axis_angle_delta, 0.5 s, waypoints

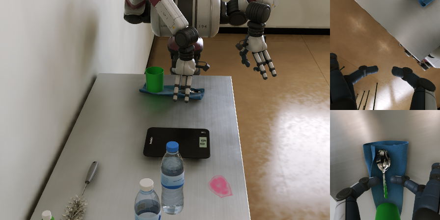R 525 16 914, 0 0 -100, 99 -16 0, 22, tips 0 -21 129, 23 101 131, 0 19 130, -23 101 131. L 500 280 1008, -1 -1 -100, -81 -58 1, 27, tips 0 23 129, 23 -102 129, 0 -22 130, -23 -103 129. Camera 2088 52 1748, -86 -7 -51, -7 100 -1

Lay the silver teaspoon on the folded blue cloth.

right position: 0.4 0.1 4.1; rotation: 0.88 0.45 -0.15 0.6; gripper: 2.2; thumb: 0.0 -0.1 0.0; index: 0.0 0.1 -0.1; middle: 0.0 0.0 0.0; ring: 0.0 0.2 -0.2
left position: 0.0 -0.1 -0.1; rotation: 0.43 -0.25 0.86 0.6; gripper: 2.8; thumb: 0.0 0.0 0.1; index: 0.0 0.0 0.0; middle: 0.0 0.0 0.0; ring: 0.0 0.1 0.1
